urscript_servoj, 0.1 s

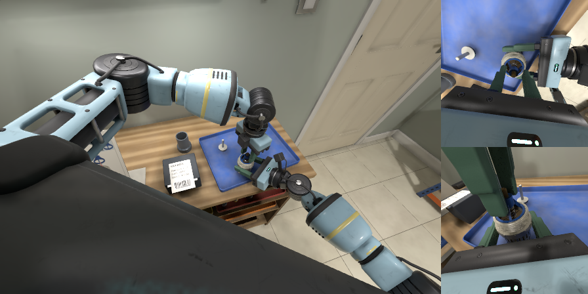R joints 55 20 -67 80 -68 21 -73, 496 87 48, 27 93 -25, 96 -27 0, 60. L joints 105 20 -102 89 -92 78 35, 492 74 111, -1 2 -100, -57 -82 -1, 34. Torso joints 471. Base. Head 23 52. Camera 140 29 584, 57 24 -78, 39 -92 0
servoj([0.9657, 0.3418, -1.1637, 1.4019, -1.1951, 0.3736, -1.2810]) # right
rq_move(115) # right
servoj([1.8356, 0.3569, -1.7797, 1.5604, -1.6139, 1.3612, 0.6116]) # left
rq_move(176) # left
set_torso([0.471])
set_base([0.000, 0.000, 0.0000])
set_head([0.4003, 0.9000])

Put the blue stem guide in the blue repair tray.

rq_move(140) # right
servoj([1.8375, 0.3594, -1.7829, 1.5699, -1.6229, 1.3595, 0.6204]) # left
rq_move(220) # left
set_base([0.000, 0.000, 0.0001])
set_head([0.3991, 0.8983])
